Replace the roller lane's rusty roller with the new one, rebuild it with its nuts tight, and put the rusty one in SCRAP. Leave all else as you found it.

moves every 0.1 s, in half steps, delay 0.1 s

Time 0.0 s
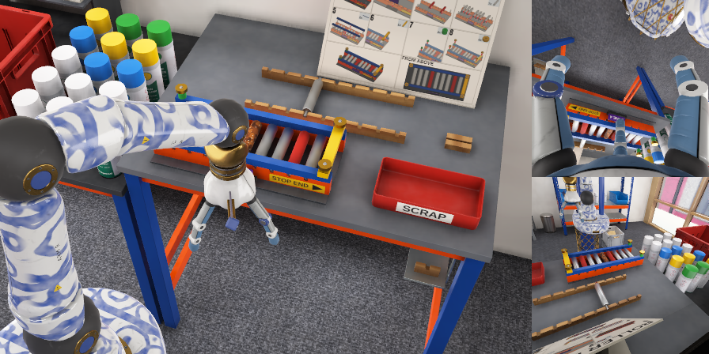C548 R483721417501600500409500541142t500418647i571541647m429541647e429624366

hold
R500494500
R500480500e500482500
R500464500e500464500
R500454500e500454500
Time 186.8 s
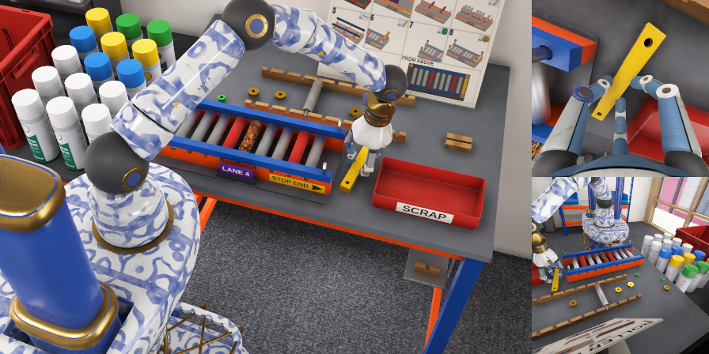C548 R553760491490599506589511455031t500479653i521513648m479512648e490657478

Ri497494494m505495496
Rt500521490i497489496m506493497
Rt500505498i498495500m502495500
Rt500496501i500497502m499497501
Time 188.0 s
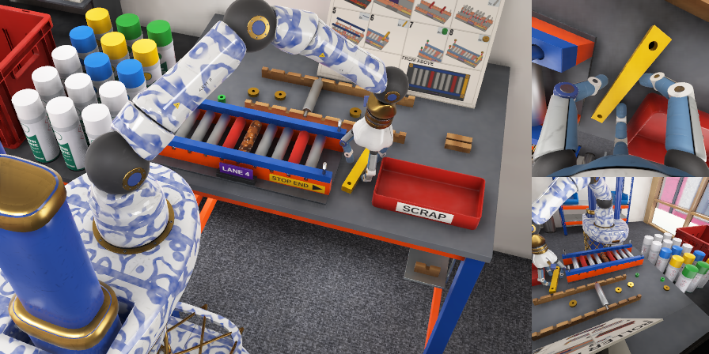C548 R554761491490599506589511455058t500468647i533522647m466521647e490657478

R500496500t500498500i502499500m498499500
R500474500t500501500i498498500m502498500
R498450501500498500500i497498500m503498500
R494428502500488500500i496498500m504498500
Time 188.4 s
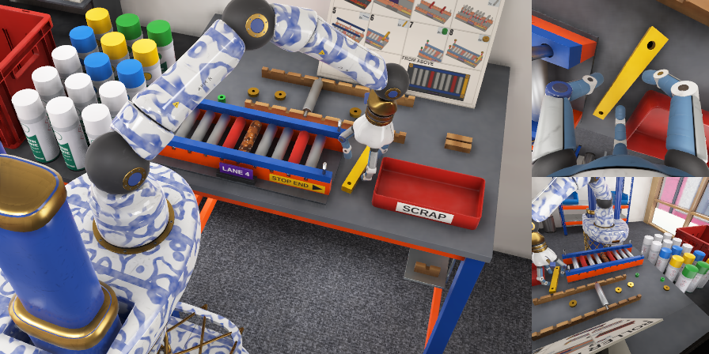C548 R554758491490599506589511455064t500464647i537521647m463521647e490656478

R491418504497478499500i496497500m504498500
R484422508499468498500i496497500m504497500
R477432513499460498500i496498500m504498500
R467446515499460498500
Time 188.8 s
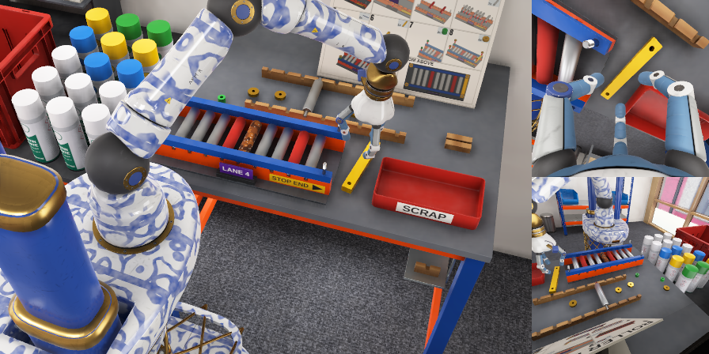C548 R551742492491599504595510472057t500465647i532518647m468519647e484647476

R459462521499462498500
R449476525499460498500
R441486530499456498500
R424494537499448498500
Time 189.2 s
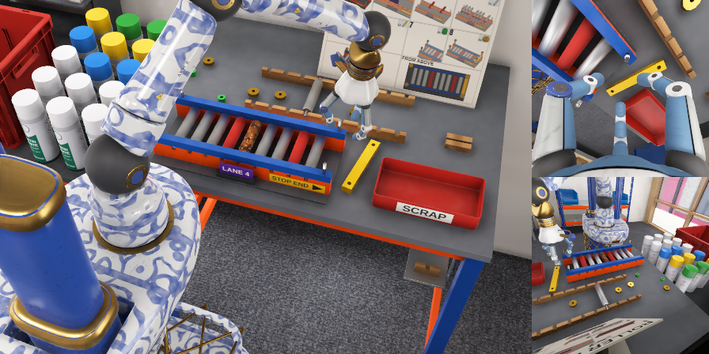C548 R543735496492600501600508498054t500465647i530518647m470518647e476639475

R407498544501438497500
R395498549501432497500
R393498553501428497500
R393500553502428496500
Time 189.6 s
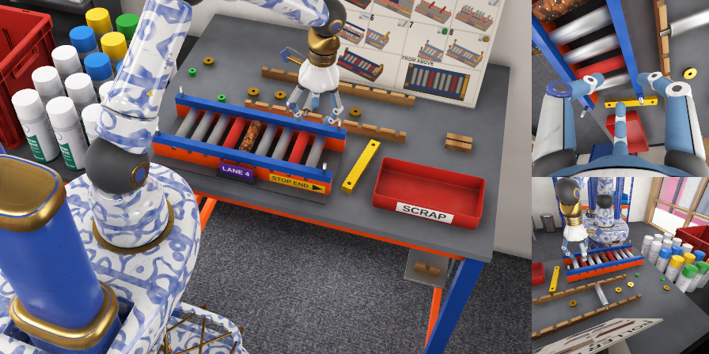C548 R524734504495600499592505540054t500465647i530518647m470518647e464631474

R394500550502430496500
R395500549502430499500
R402504547502432499500
R421514537503444501500
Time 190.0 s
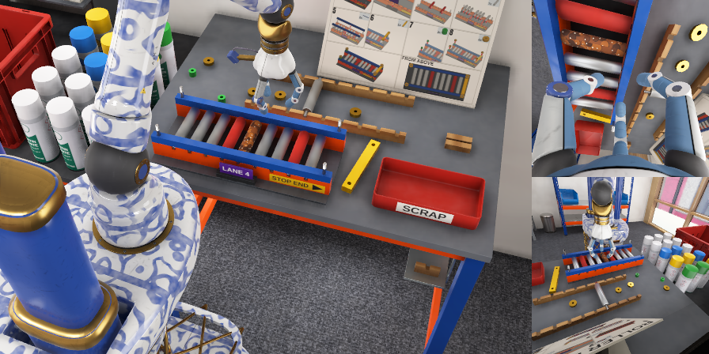C548 R499734516499600498553502585054t500465647i530518647m470518647e453625471

R443520526503458501500
R468520517503476501500
R487516506
R498510501
